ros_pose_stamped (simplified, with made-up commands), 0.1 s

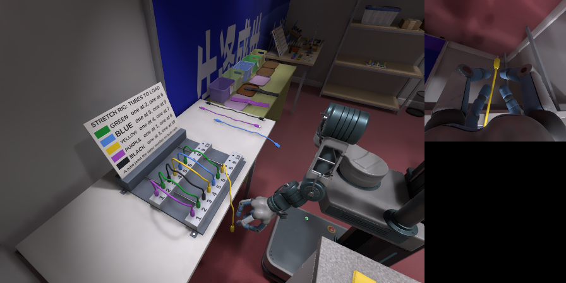R 405 309 720, 54 26 -80, 20 88 42, 34, tips 0 -26 158, 27 0 158, 0 27 157, -26 0 157. Base. Camera 326 731 1515, 37 -66 -66, -87 -49 1
pose: {position: {x: 0.4047, y: 0.3093, z: 0.7200}, orientation: {x: 0.158, y: 0.935, z: 0.183, w: 0.258}}
gripper: {position: 0.0337}
thumb: {thumb_x: 0.0000, thumb_y: -0.0261, thumb_z: 0.1575}
index: {index_x: 0.0265, index_y: 0.0000, index_z: 0.1576}
middle: {middle_x: 0.0000, middle_y: 0.0266, middle_z: 0.1570}
ring: {ring_x: -0.0260, ring_y: 0.0000, ring_z: 0.1572}
base: {forward: 0.0000, left: 0.0000, turn_left: 0.000}

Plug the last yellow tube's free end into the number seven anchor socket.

pose: {position: {x: 0.4055, y: 0.3166, z: 0.7116}, orientation: {x: 0.186, y: 0.927, z: 0.181, w: 0.272}}
gripper: {position: 0.0339}
index: {index_x: 0.0259, index_y: 0.0000, index_z: 0.1573}
middle: {middle_x: 0.0000, middle_y: 0.0272, middle_z: 0.1573}
ring: {ring_x: -0.0268, ring_y: 0.0000, ring_z: 0.1573}
base: {forward: 0.0001, left: 0.0000, turn_left: 0.000}
